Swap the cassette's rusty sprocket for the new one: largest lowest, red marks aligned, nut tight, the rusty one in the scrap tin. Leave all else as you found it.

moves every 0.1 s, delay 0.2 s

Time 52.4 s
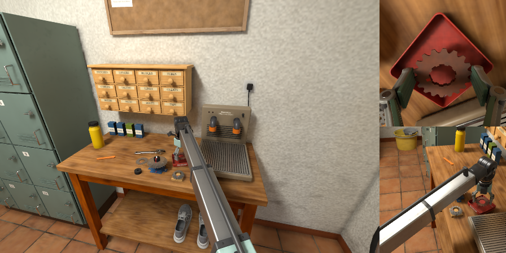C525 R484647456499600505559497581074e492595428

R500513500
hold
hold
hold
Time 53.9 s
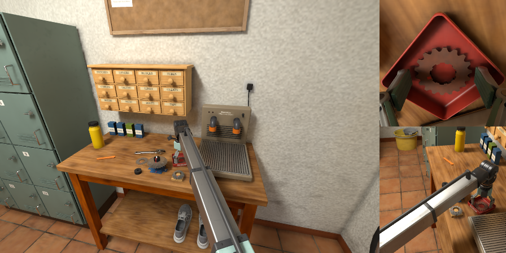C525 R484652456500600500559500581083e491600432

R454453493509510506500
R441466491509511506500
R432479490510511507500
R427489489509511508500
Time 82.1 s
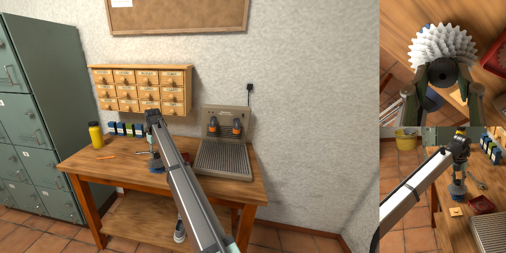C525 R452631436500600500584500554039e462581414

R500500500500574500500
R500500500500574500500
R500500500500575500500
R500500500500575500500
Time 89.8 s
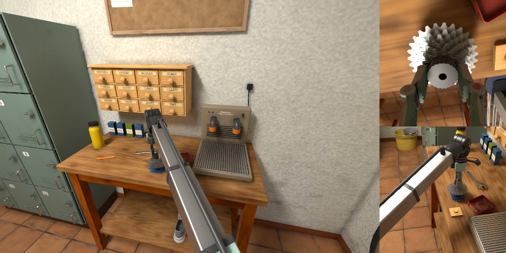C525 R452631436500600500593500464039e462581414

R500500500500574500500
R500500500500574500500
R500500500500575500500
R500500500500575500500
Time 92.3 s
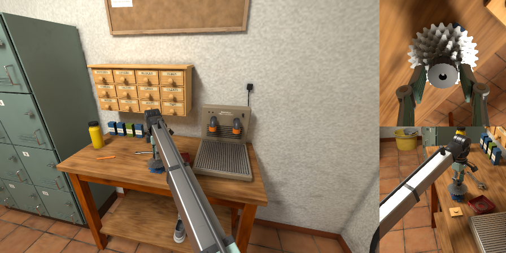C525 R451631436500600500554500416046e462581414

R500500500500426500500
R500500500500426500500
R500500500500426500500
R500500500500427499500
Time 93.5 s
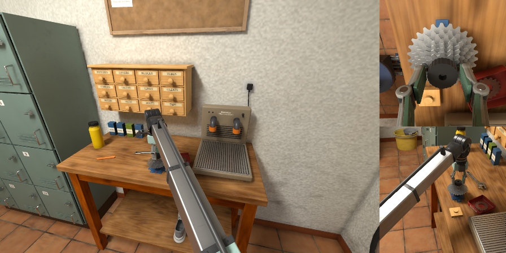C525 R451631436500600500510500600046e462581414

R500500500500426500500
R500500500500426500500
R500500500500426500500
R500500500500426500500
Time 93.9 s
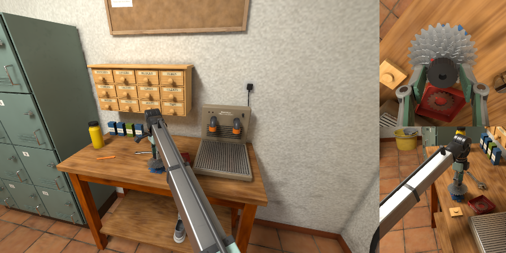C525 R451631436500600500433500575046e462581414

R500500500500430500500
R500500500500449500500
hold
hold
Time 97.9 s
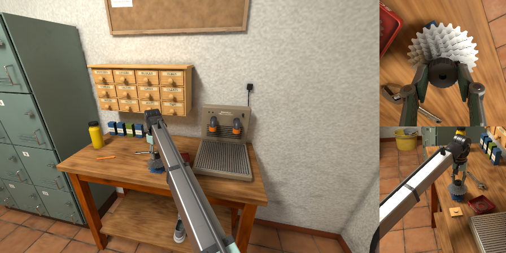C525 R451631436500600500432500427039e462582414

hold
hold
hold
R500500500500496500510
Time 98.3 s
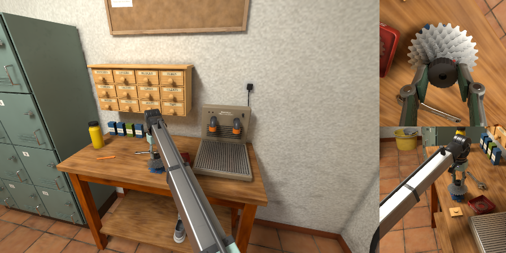C525 R451631436500600500421500439039e462582414

R500500500500490500507
R500500500500472500500
R500500500500454500500
R500500500500440500500
R500500500500433500500
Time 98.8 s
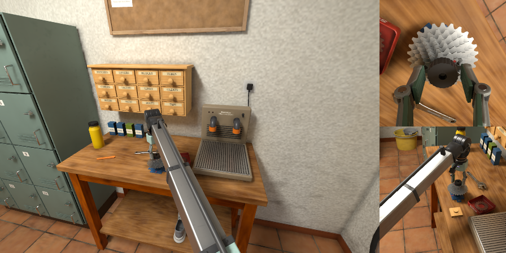C525 R451631436500600500425500434049e462582414

R500500500500431500500
R500500500500431500500
R500500500500431500500
R500500500500431500500
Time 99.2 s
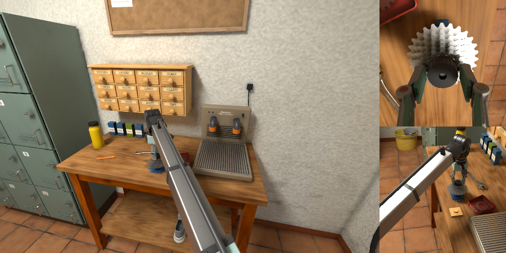C525 R451631436500600500490500401046e462582414

R500500500500431500500
R500500500500431500500
R500500500500431500500
R500500500500431500500
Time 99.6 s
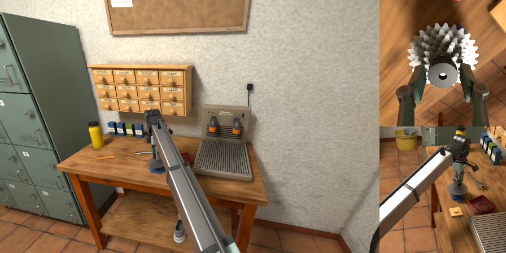C525 R451631436500600500554500416046e462582414

R500500500500431500500
R500500500500431500500
R500500500500431500500
R500500500500431500500
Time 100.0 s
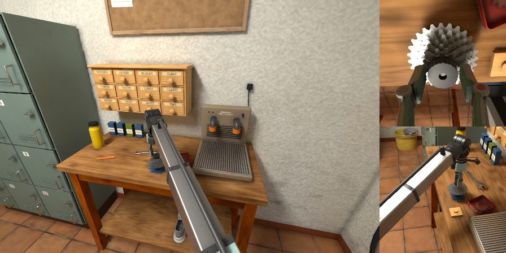C525 R451631436500600500599500487046e462582414

R500500500500431499500
R500500500500430499500
R500500500500430500500
R500500500500431500500
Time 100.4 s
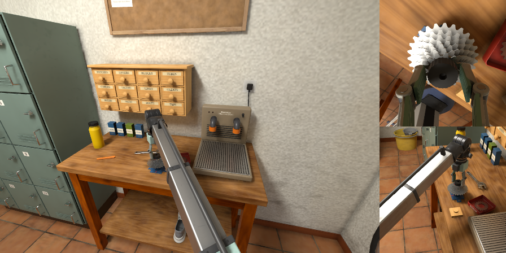C525 R452631436500600500580500560046e462582414

R500500500500431500500
R500500500500431500500
R500500500500431500500
R500500500500431500500
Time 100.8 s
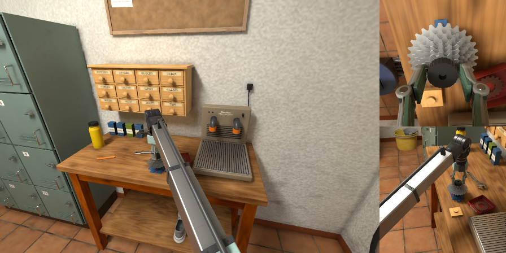C525 R452631436500600500515500599046e462582414

R500500500500431500500
R500500500500434500500
R500500500500452500500
hold
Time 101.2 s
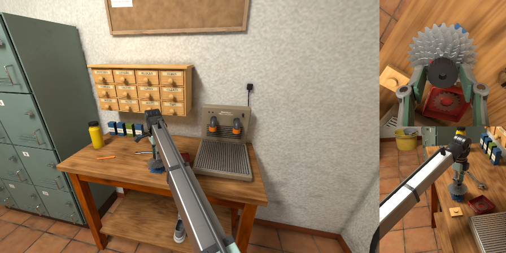C525 R452631436500600500442500581046e462582414

hold
R500500500500497500500
hold
hold
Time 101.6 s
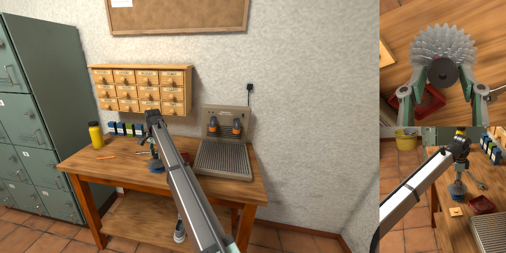C525 R452631436500600500414500551046e462582414

hold
R500500500500502500460
R500500500500507500460
R500500500500526500460
R500500500500546500460
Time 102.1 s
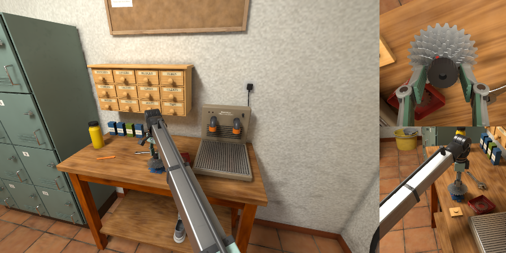C525 R452631436500600500414500550046e462582414

R500500500500561500490
R500500500500567500490
R500500500500570500490
R500500500500571500500
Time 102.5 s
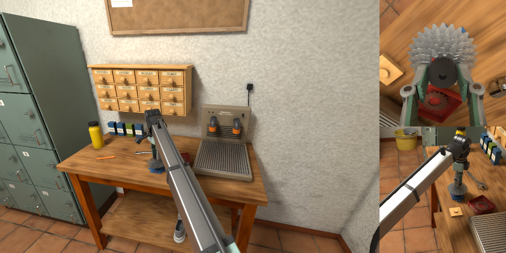C525 R452631436500600500440500580038e462582414

R500500500500571500500
R500500500500571500500
R500500500500571500500
R500500500500571500500
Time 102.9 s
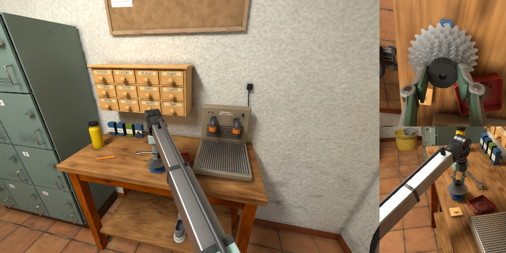C525 R452631436500600500514500599038e462582414

R500500500500571500500
R500500500500571500500
R500500500500571500500
R500500500500571500500
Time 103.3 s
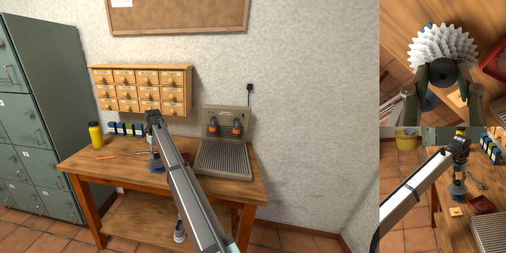C525 R452631436500600500580500559038e462582414

R500500500500571500500
R500500500500571500500
R500500500500570500500
R500500500500569500500
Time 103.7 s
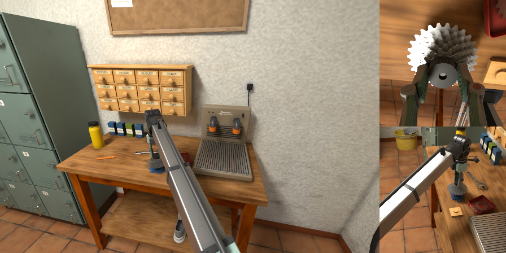C525 R452631436500600500599500484038e462582414

R500500500500564500500
R500500500500558500500
R500500500500553500500
R500500500500548500500
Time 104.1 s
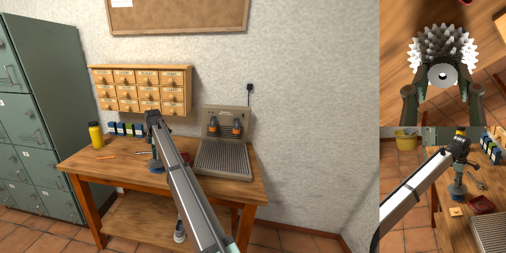C525 R452632436500600500561500420038e462582414

R500500500500534500500
R500500500500520500500
hold
hold
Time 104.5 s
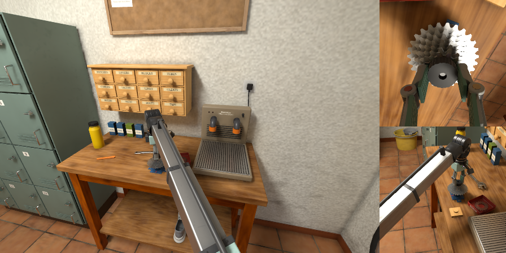C525 R451632436500600500513500401038e462582414

hold
hold
R501500500500502500526
hold
hold
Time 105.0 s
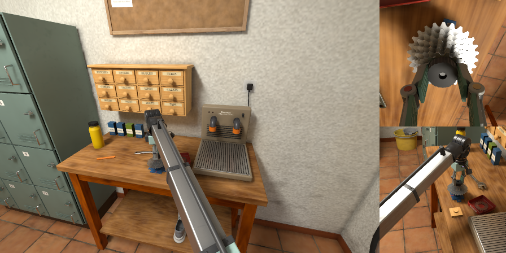C525 R451632436500600500507500400038e462582414

hold
hold
hold
R500496500
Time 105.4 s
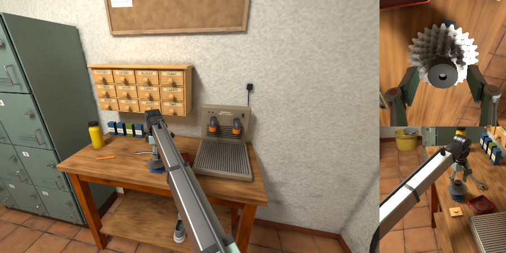C525 R452632436500600500506500400064e462582414

R500488500
R500475498503500502500
R501460493509500504500
R502450487515500507500
R503445481519500509500
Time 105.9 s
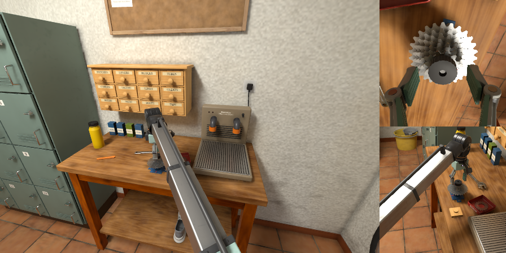C525 R452628436499600501505501400064e462579414

R504447478519500509500
R504452478518500509500
R503464482514500507500
R502479489
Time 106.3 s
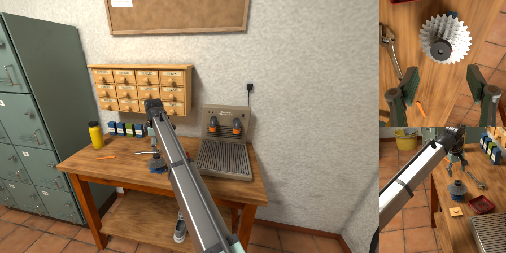C525 R452612431491598519504519402064e468566399

hold
hold
hold
hold
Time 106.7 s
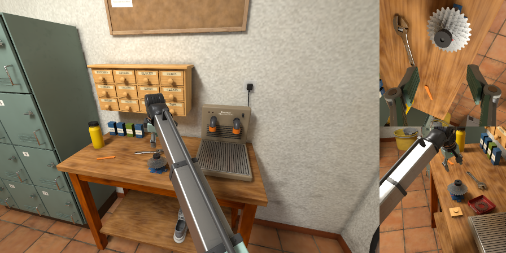C525 R453603426485594530503531405064e472560389

hold
hold
hold
hold
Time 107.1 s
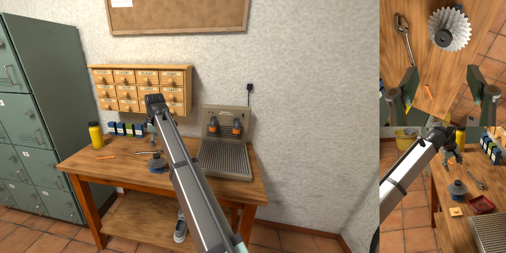C525 R453603426485594531503531405064e472560388

hold
hold
hold
hold
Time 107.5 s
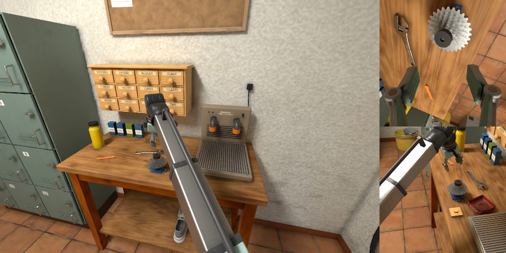C525 R453603426485594531503531405064e472560388

done
